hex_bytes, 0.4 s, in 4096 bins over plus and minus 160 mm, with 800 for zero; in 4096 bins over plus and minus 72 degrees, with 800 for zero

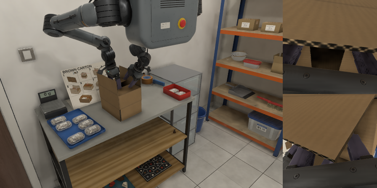R -104 487 1176, -53 80 29, 49 57 -66, 57. L -192 510 1189, 11 99 8, -59 0 81, 93. Base. Camera 714, -2 44 90, 100 3 0

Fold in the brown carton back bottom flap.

90A5F872863E7A48386478057FC81E800800800000800800800
